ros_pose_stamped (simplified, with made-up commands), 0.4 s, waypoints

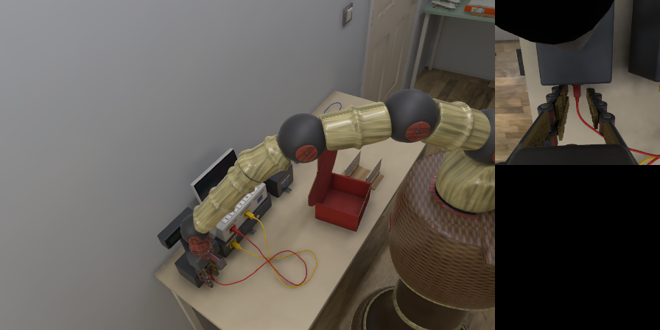R 740 264 871, 5 -1 -100, -35 -94 0, 30. Base. Camera 303 758 1954, 31 -65 -69, -94 -31 -13
pose: {position: {x: 0.7402, y: 0.2643, z: 0.8710}, orientation: {x: 0.984, y: -0.176, z: 0.023, w: 0.002}}
gripper: {position: 0.0298}
base: {forward: 0.0000, left: 0.0000, turn_left: 0.000}

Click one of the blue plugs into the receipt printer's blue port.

pose: {position: {x: 0.7395, y: 0.2653, z: 0.8763}, orientation: {x: 0.984, y: -0.176, z: 0.023, w: 0.002}}
gripper: {position: 0.0404}
